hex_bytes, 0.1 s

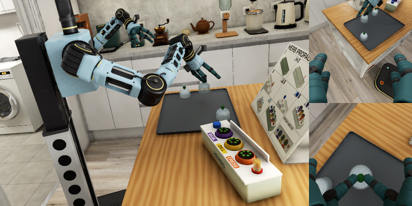R 183 400 1174, 49 84 25, 45 0 -89, 112, tips 19 -80 124, 19 79 125, -19 13 131, -19 -13 131. L -96 246 1501, 50 66 -56, -72 -3 -69, 112, tips 19 66 131, 19 -66 131, -19 -66 131, -19 66 131. Camera 1385, -6 39 92, 99 15 0

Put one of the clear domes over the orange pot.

7BC91B7B17967F687E000800800800800800800800800800800800800800800800800800800000800800800800800800800800800800800800
